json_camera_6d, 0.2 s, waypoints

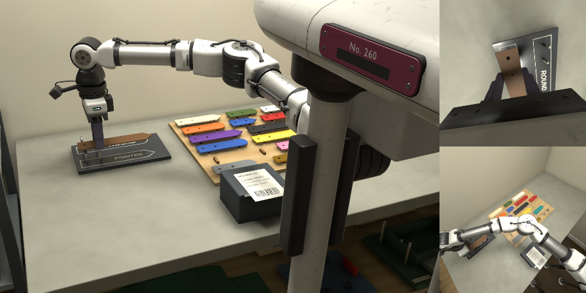R -307 -17 1229, 0 89 46, -37 -43 83, 39. Base. Camera 620, 1 -89 -45
{"arm": {"position": [-0.307, -0.017, 1.229], "rotation": [-0.931, 0.164, -0.326, -0.365, -0.426, 0.828], "gripper": 0.039}, "base": [0.000, 0.000, 0.000]}

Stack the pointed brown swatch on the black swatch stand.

{"arm": {"position": [-0.306, -0.014, 1.230], "rotation": [-0.931, 0.165, -0.327, -0.366, -0.424, 0.828], "gripper": 0.029}, "base": [0.000, 0.000, 0.000]}
